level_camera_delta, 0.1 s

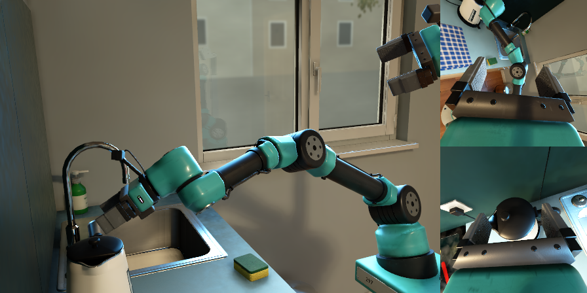R -260 326 826, -84 49 -21, -21 7 98, 94. L 337 28 807, -85 38 36, 8 -59 80, 94. Camera 606, -1 21 98, 100 3 0

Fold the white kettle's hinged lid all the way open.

R495507499 L500500500
